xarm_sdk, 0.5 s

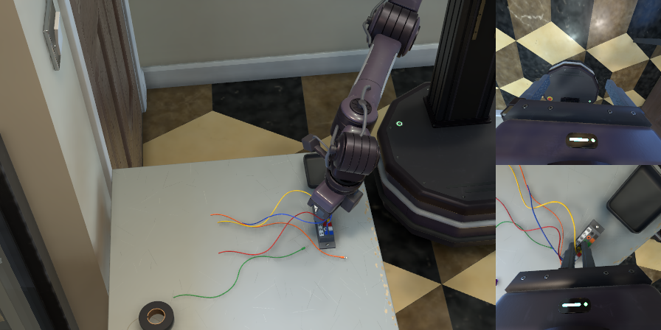R 618 -551 797, -11 -21 -97, -71 70 -7, 12. L 373 -40 729, 0 0 -100, 0 -100 0, 110. Camera 1498 -744 2027, -64 4 -77, 9 100 -3
right.set_servo_cartesian([618.3, -551.4, 797.2, -175.9, -12.9, -135.5])
right.set_gripper_position(92)
left.set_servo_cartesian([373.1, -40.3, 728.7, -179.9, 0.1, 0.0])
left.set_gripper_position(850)

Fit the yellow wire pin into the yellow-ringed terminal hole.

right.set_servo_cartesian([619.6, -551.1, 812.4, -174.2, -13.1, -134.7])
left.set_servo_cartesian([373.2, -40.4, 728.5, -179.8, 0.2, 0.1])
